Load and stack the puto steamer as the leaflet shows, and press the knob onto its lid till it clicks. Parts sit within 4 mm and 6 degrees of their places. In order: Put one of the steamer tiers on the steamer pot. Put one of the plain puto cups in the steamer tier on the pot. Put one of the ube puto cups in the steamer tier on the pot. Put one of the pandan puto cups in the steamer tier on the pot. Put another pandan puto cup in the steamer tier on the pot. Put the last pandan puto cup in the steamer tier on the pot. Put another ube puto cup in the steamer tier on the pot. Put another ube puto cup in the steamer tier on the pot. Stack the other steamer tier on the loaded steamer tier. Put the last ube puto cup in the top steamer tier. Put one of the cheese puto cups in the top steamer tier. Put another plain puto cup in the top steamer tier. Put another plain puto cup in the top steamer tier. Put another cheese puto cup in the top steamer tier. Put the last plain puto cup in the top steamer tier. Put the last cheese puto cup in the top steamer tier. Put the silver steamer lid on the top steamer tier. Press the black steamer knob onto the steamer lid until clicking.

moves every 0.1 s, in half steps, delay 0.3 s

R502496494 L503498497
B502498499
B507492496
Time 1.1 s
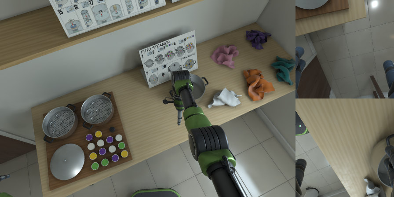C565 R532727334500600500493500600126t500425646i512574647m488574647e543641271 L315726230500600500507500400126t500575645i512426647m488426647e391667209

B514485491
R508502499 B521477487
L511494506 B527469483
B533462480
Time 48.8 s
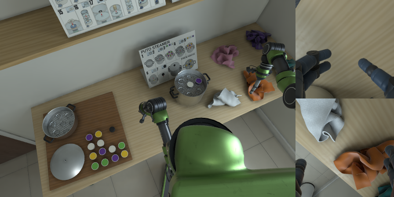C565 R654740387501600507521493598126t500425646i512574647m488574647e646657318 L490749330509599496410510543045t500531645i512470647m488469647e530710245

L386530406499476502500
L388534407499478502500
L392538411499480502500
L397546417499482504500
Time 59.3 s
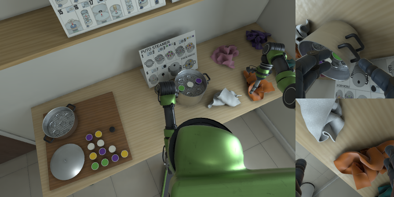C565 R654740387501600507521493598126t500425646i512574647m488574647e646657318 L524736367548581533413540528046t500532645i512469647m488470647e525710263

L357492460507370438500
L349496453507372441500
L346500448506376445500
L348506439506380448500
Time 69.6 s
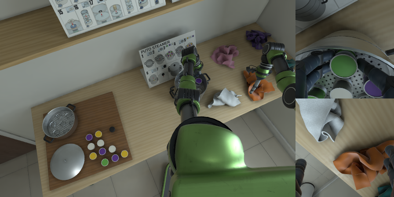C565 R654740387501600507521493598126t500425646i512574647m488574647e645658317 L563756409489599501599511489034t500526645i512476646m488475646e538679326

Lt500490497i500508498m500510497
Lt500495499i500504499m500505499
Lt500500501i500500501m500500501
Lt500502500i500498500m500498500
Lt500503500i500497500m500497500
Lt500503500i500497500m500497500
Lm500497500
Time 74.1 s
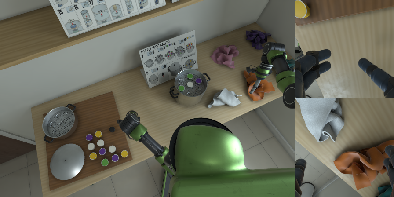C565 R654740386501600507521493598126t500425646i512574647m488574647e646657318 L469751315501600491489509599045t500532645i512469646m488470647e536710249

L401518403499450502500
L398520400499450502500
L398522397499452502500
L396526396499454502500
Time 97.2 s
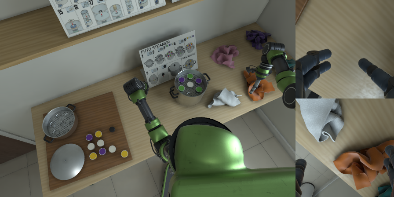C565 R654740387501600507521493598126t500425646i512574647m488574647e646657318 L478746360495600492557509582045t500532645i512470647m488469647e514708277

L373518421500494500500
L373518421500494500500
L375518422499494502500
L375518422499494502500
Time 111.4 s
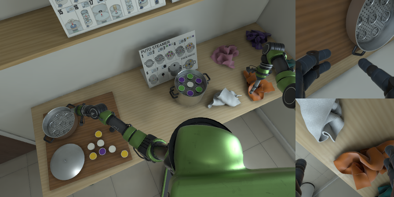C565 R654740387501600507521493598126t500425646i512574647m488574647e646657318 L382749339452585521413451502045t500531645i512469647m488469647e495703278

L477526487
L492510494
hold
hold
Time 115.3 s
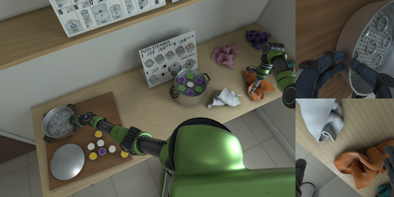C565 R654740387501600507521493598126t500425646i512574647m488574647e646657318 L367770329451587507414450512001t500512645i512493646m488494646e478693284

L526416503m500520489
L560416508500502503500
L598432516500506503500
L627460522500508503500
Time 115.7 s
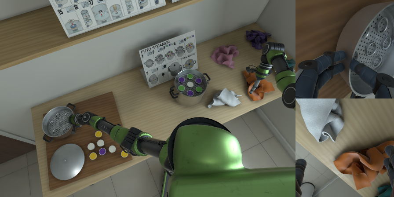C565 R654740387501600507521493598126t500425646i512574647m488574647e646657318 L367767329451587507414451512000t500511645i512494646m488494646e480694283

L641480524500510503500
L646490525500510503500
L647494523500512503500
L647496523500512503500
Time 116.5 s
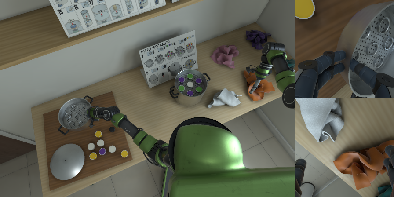C565 R654740387501600507521493598126t500425646i512574647m488574647e646657318 L402756336452587511415451519000t500510644i512493646m488494646e510708270

L647496523502516501500
L647496523502516501500
L648498521500516503500
L648496521502516504500
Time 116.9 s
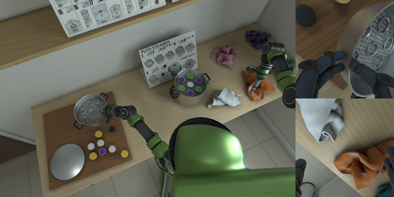C565 R654740387501600507521493598126t500425646i512574647m488574647e646657318 L426756340453587514417451526000t500510644i512493646m488494646e522710261

L648492521502518504500
L647484523503518503500
L646476522502518501500
L643464522502518501500
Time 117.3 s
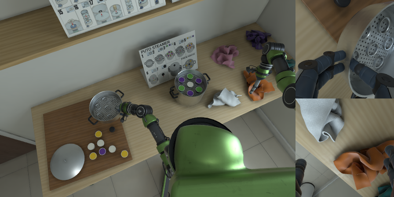C565 R654740387501600507521493598126t500425646i512574647m488574647e646657318 L450756344454587518419451533000t500510644i512493646m488494646e529710251

L640454522502518501500
L636442521502518501500
L633434522502516501500
L630426522503516503500
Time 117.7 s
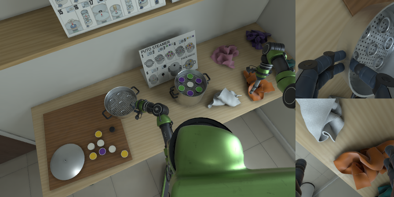C565 R654740387501600507521493598126t500425646i512574647m488574647e646657318 L473753348456587523423451541000t500510644i512493646m488494646e528710244

L627420522503514503500
L627420522503514503500
L627422522502514501500
L633432524502516501500
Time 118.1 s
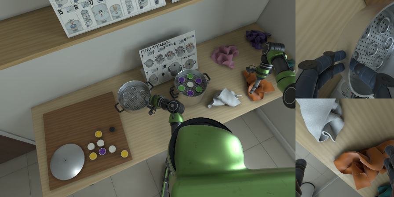C565 R654740387501600507521493598126t500425646i512574647m488574647e646657318 L494744352459587526427451548000t500510644i512493646m488494646e525709243

L637446525502516501500
L642464529503516503500
L645478529503514503500
L646488530503514503500
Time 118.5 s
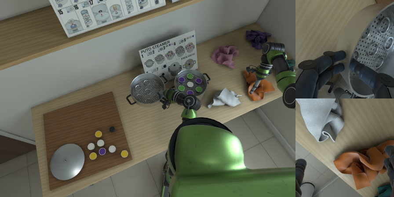C565 R654740387501600507521493598126t500425646i512574647m488574647e646657318 L514732356461587530431451553000t500510644i512494646m488494646e523710249

L648492531502514501500
L648494531502512501500
L648494531503512500500
L645496529503510500500
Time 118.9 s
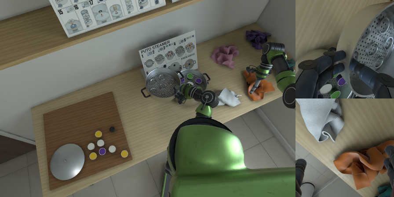C565 R654740387501600507521493598126t500425646i512574647m488574647e646657318 L537728361463587533436451559000t500510644i512494646m488494646e527711259

L640498528503510500500
L623502524503508500500
L600506520
L567508514502504501500
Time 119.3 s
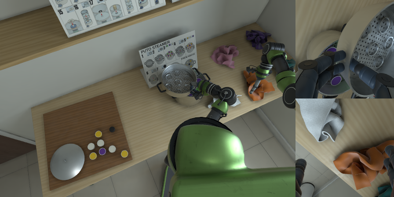C565 R654740387501600507521493598126t500425646i512574647m488574647e646658318 L560728366466587535440451563000t500510644i512494646m488494646e537709270

L536506507
hold
L504498498
L501496498504502501500
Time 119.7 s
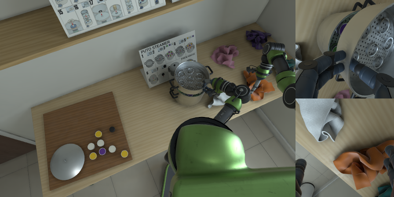C565 R654740387501600507521493598126t500425646i512574647m488574647e645658318 L578729370467587536442451565000t500510644i512494646m488494646e547706278

hold
hold
L500496497503500503500
hold
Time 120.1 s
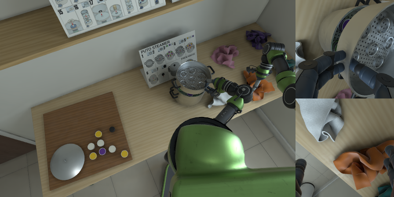C565 R654740387501600507521493598126t500425646i512574647m488574647e646658318 L580729371467587536443451566000t500510644i512494646m488494646e548705279

hold
L497506497503498500500
L495514496501496498500
L494518498
L495516496500496497500
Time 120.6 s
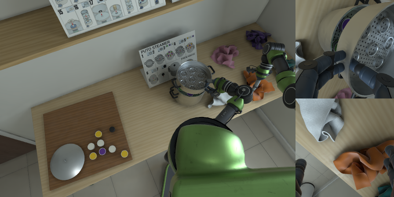C565 R654740387501600507521493598126t500425646i512574647m488574647e646658318 L580729371467587537443450565000t500510644i512494646m488494646e548705278

L497512497
L497510497
L498510499
L500512497
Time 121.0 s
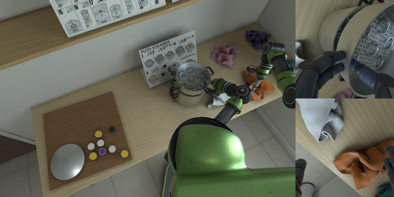C565 R654740387501600507521493598126t500425646i512574647m488574647e646658318 L579733371468588536441452565000t500510644i512494646m488494646e547705278

L500512497
L498514496
L498514496
L500512497
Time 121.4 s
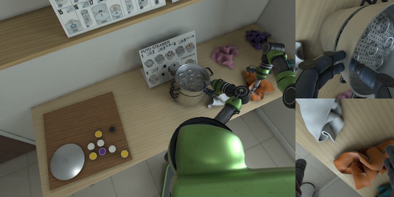C565 R654740387501600507521493598126t500425646i512574647m488574647e645658318 L579735371468588536440452565000t500510644i512494646m488494646e547706278

L500508497
hold
hold
hold
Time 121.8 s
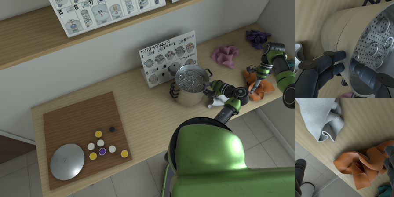C565 R654740387501600507521493598126t500425646i512574647m488574647e646658318 L579737371468588536440452565000t500510644i512494646m488494646e547706278

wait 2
L496498499
L496500499
hold
L497500497
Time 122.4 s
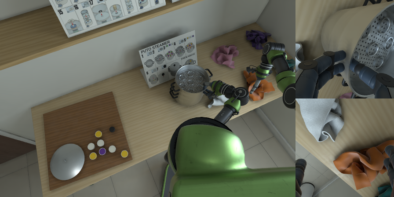C565 R654740387501600507521493598126t500425646i512574647m488574647e646658318 L579738371468588536440452565000t500510644i512494646m488494646e547706278

hold
hold
L498496499
hold
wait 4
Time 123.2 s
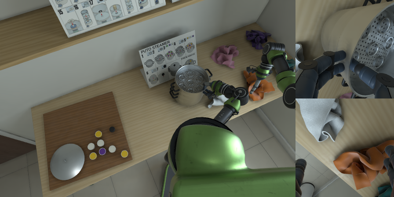C565 R654740387501600507521493598126t500425646i512574647m488574647e646658318 L579738371468588536440452565000t500510644i512494646m488494646e547706278

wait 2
L500498497500500500500t500480489i500516492m500514493
L498500496t500494497i500505498m500504498
Lt500501500i500499500m500499500
Lt500502500i500497500m500498500
Lt500503500i500496500m500496500
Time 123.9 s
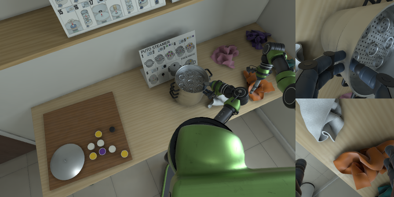C565 R654740387501600507521493598126t500425646i512574647m488574647e645658318 L579738371469588535440453565000t500510644i512494646m488494646e547706278

L497500497502500501500t500504500i500494500m500494500
L498500499t500514500i500485500m500485500
Lt500519500i500480500m500480501
Lt500514500m500483501
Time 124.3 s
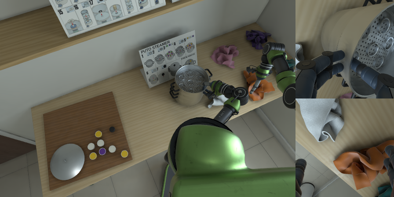C565 R654740387501600507521493598126t500425646i512574647m488574647e646658318 L579738371468588535440453565006t500514645i512491646m488491646e547706278

Li500490500
hold
hold
Lm500499500
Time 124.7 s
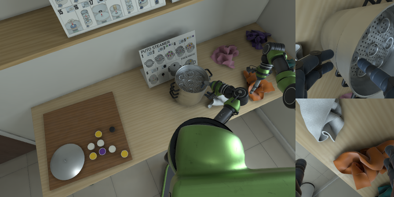C565 R654740387501600507521493598126t500425646i512574647m488574647e646658318 L579738371468588536440452564042t500531645i512472646m488472646e547706278

hold
L498492499
L498474499
L498448499501500498500
L503416503506498492500
L508388509512496479500
L512364520527490455500
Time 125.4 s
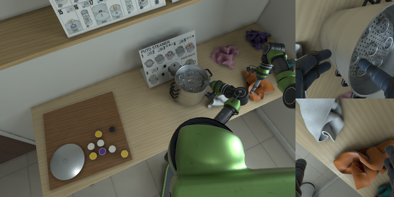C565 R654740387501600507521493598126t500425646i512574647m488574647e646658318 L579737371468588536440452564045t500532645i512470646m488470647e547706278

L504356524540482429500
L463374511549470406500
L414402491551458391500
L368436471545446389500
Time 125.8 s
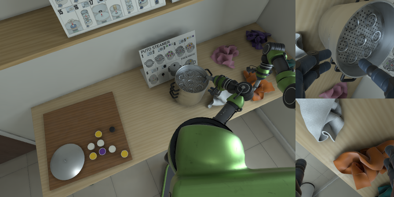C565 R654740387501600507521493598126t500425646i512574647m488574647e646658318 L580722372476588540435454561045t500532645i512470646m488470647e547705279

L344462459537438393500
L334482456529432402500
L334494456523430413500
L337502456518426424500
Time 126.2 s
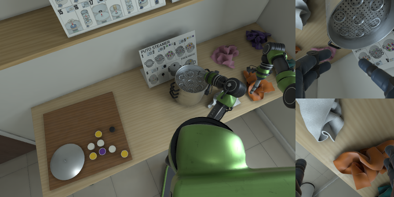C565 R654740387501600507521493598126t500425646i512574647m488574647e646658318 L572705374512577562408486536045t500532645i512470646m488470647e537709273

L338508454515424432500
L338514451513422438500
L337516449512420442500
L340518446512418445500
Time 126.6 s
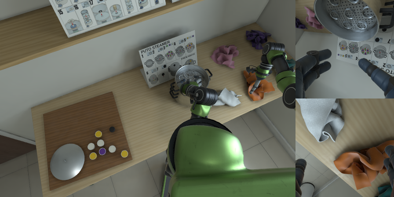C565 R654740387501600507521493598126t500425646i512574647m488574647e646657318 L546702367521558579405533501045t500532645i512470646m488470647e525711255

L343518442512416448500
L346520438512416451500
L347520433514414455500
L350520430516412456500
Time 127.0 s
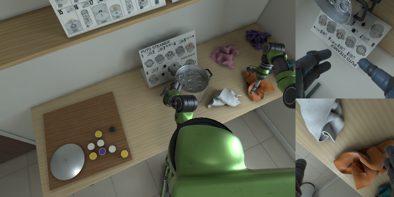C565 R654740387501600507521493598126t500425646i512574647m488574647e646657318 L519704360502548588429563468045t500532645i512470646m488470647e524709242

L352520424517410457500
L356520420522410458500
L358522414523408459500
L361524411525408461500
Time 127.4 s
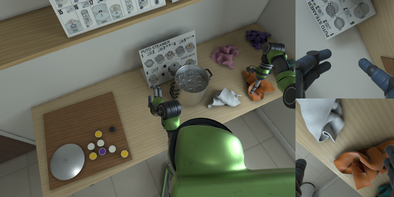C565 R654740386501600507521493598126t500425646i512574647m488574647e646657318 L494708350473544586469580449045t500532645i512470646m488470647e530708236

L363524408526406462500
L366526405529406462500
L369528402530404460500
L370532397533402460500
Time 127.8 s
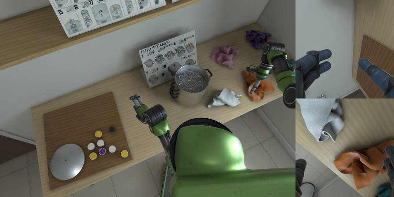C565 R654740386501600507521493598126t500425646i512574647m488574647e646657318 L471711337444544570514588455045t500532645i512470646m488470647e537708237

L372538397536400457500
L374544395539398457500
L375548397540396452500
L377556398542394446500
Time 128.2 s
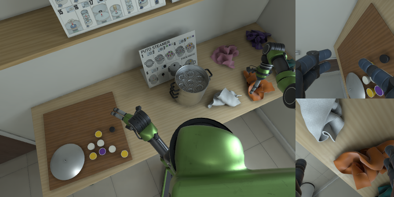C565 R654740387501600507521493598126t500425646i512574647m488574647e646657318 L449716321425550543549586487045t500532645i512470646m488470647e538709245

L379564402544392440500
L388580407542392431500
L404598415539396421500
L442620432530406413500
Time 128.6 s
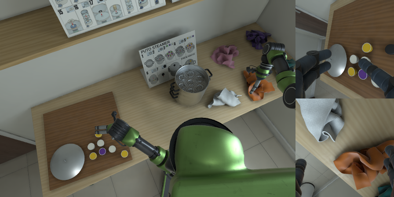C565 R654740387501600507521493598126t500425646i512574647m488574647e646657318 L429724304424564511563568537045t500532645i512470646m488470647e530710255

L481634448524422411500
L512636466514442423500
L528628479508462440500
L525608489504480464500
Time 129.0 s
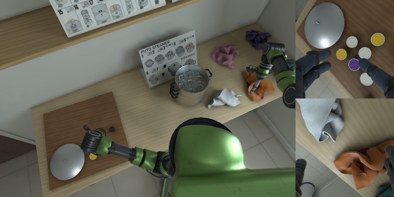C565 R654740387501600507521493598126t500425646i512574647m488574647e646657318 L413740291456589492548531582045t500532645i512470646m488470647e509709261

L515584491
L507552495
hold
hold
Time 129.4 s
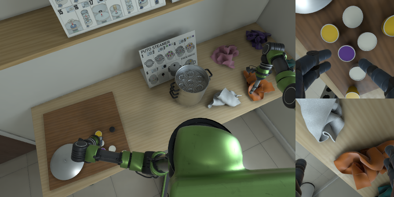C565 R654740386501600507521493598126t500425646i512574647m488574647e646657318 L416761286494599491532510594045t500532645i512470646m488470647e499707261

L501502498
hold
hold
L504510498
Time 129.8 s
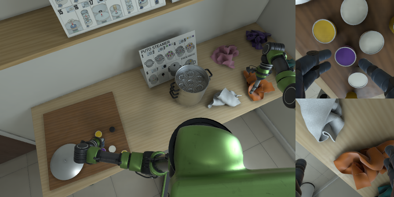C565 R654740387501600507521493598126t500425646i512574647m488574647e646657318 L417768286497600492531509595045t500532645i512470646m488470647e498706261

L505530497501500498500
L508544496
L505550497
L503538497
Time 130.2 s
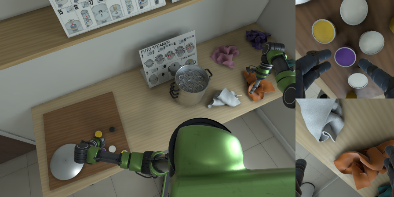C565 R654740387501600507521493598126t500425646i512574647m488574647e646657318 L417768286497600492531509595045t500532645i512470646m488470647e498706261

L501524498
hold
hold
hold
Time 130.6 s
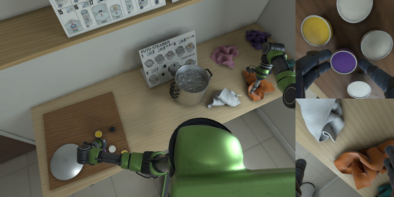C565 R654740386501600507521493598126t500425646i512574647m488574647e646657318 L418776286498600492531508595045t500532645i512470646m488470647e498706261

hold
hold
hold
L503496497
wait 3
Lm500501500
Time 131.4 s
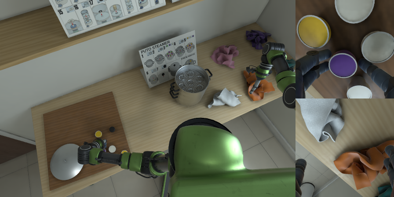C565 R654740387501600507521493598126t500425646i512574647m488574647e646657318 L418777286497600492531508595045t500532645i512470646m488470647e498706261

Lt500496500i500504500m500505500
hold
Lt500496500i500504500m500505500
Lt500499500i500500501m500501500
Lt500497499i500502499m500503499
Lt500492498i500506498m500506498
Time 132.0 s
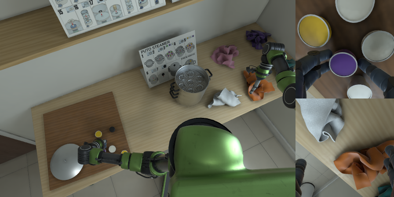C565 R654740387501600507521493598126t500425646i512574647m488574647e646657318 L418777286497600492531508595040t500529645i512472646m488473647e498706261

Lt500488497i500510498m500510498
Li500508498m500509498
L501484498t500489497i500509498m500510498
L501464498t500488497
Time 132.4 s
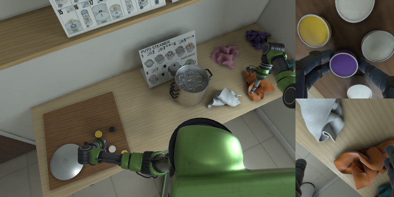C565 R654740387501600507521493598126t500425646i512574647m488574647e646657318 L418777286497600492531508595035t500527645i512474646m488475646e498706261

L510434503500502500500
L521410512500504500500i500509498
L544398529500506500500
L567400545500510500500
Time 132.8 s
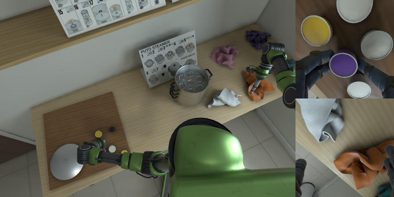C565 R654740387501600507521493598126t500425646i512574647m488574647e646657318 L418774286497600492531508595034t500526644i512474646m488475646e498706261

L590416561498512499500
L605430571498512499500
L612444577498514499500
L616452580500514500500
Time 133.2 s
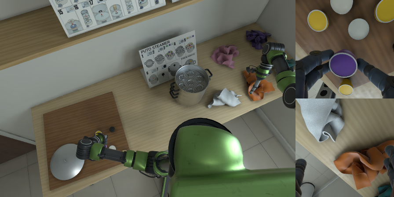C565 R654740386501600507521493598126t500425646i512574647m488574647e646657318 L425759291497600492534509594034t500525644i512474646m488475646e503708261

L617458581501516498500
L617460581501516498500
L617460581501518498500
L617460581501518498500
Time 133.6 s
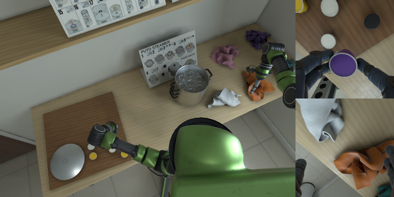C565 R654740387501600507521493598126t500425646i512574647m488574647e646657318 L442750304496600491541510591034t500525644i512474646m488475646e514710261

L619460583501520498500
L619460583500520500500
L619460583500520500500
L617460581500520500500
